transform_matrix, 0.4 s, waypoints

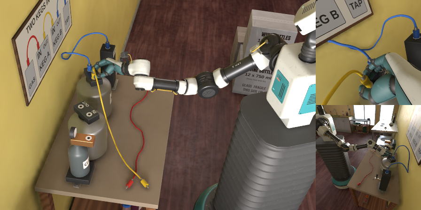R 724 -438 1025, 87 7 -50, 11 -99 6, 23, tips 19 30 123, 24 70 126, 6 68 125, -10 43 56, -22 42 51. Base. Camera 918 953 2163, -25 -68 -69, -96 28 7
matrix: 0.488 0.110 0.866 0.724 0.107 -0.992 0.066 -0.438 0.866 0.060 -0.496 1.025; gripper: 0.023; thumb: 0.019 0.030 0.123; index: 0.024 0.070 0.126; middle: 0.006 0.068 0.125; ring: -0.010 0.043 0.056; little: -0.022 0.042 0.051
base: 0.000 0.000 0.000

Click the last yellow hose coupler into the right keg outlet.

matrix: 0.488 0.158 0.858 0.701 0.169 -0.982 0.085 -0.445 0.856 0.103 -0.506 1.041; gripper: 0.037; thumb: 0.015 0.021 0.124; index: 0.024 0.073 0.125; middle: 0.006 0.073 0.125; ring: -0.010 0.041 0.065; little: -0.021 0.039 0.059
